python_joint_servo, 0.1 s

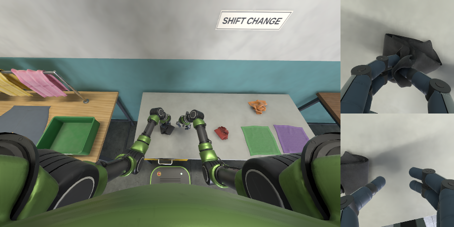R joints -6 1 87 38 -75 105, 484 -110 903, 0 0 -100, -25 -97 0, 37, tips 0 -27 145, 12 27 146, -12 27 146. L joints -17 9 74 30 -69 112, 508 51 880, -3 12 -99, 22 -97 -12, 0, tips 0 9 144, 12 -5 147, -12 -4 147. Torso joints 807. Base. Head 0 60. Camera 100 0 1796, 50 0 -87, 0 -100 0
right.servo_j([-0.110, 0.020, 1.521, 0.671, -1.314, 1.835])
right.gripper.move(0.037)
right.move_thumb(0.000, -0.027, 0.145)
right.move_index(0.012, 0.027, 0.146)
right.move_middle(-0.012, 0.027, 0.146)
left.servo_j([-0.297, 0.165, 1.299, 0.532, -1.201, 1.962])
left.gripper.move(0.000)
left.move_thumb(0.000, 0.009, 0.144)
left.move_index(0.012, -0.005, 0.147)
left.move_middle(-0.012, -0.004, 0.147)
torso.move(0.807)
base.move(0.000, 0.000, 0.000)
head.move(-0.001, 1.047)

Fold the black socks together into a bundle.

right.move_thumb(0.000, -0.028, 0.145)
right.move_middle(-0.012, 0.026, 0.146)
left.servo_j([-0.337, 0.195, 1.217, 0.516, -1.129, 1.995])
left.move_thumb(0.000, -0.022, 0.124)
left.move_index(0.012, 0.023, 0.130)
left.move_middle(-0.012, 0.021, 0.131)
